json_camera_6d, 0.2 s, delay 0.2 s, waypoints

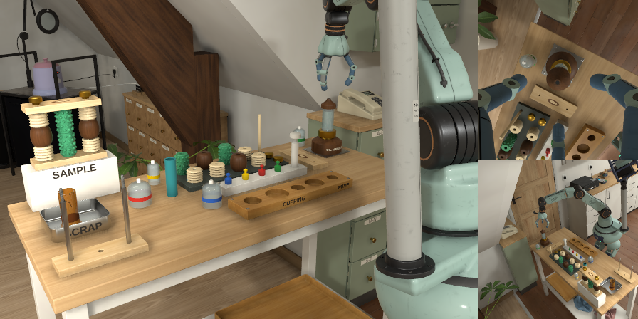R 289 -246 1465, 1 89 47, 49 40 -78, 89, tips 0 -52 146, 46 26 146, -45 26 146. Base. Camera 482, -1 -95 -33
{"arm": {"position": [0.289, -0.246, 1.465], "rotation": [0.873, -0.235, 0.427, 0.487, 0.402, -0.775], "gripper": 0.089, "thumb": [0.000, -0.052, 0.146], "index": [0.046, 0.026, 0.146], "middle": [-0.045, 0.026, 0.146]}, "base": [0.000, 0.000, 0.000]}

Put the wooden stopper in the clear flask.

{"arm": {"position": [0.297, -0.260, 1.402], "rotation": [0.896, -0.303, 0.325, 0.444, 0.571, -0.691], "gripper": 0.090, "thumb": [0.000, -0.053, 0.146], "index": [0.046, 0.026, 0.146], "middle": [-0.046, 0.027, 0.146]}, "base": [0.000, 0.000, 0.000]}
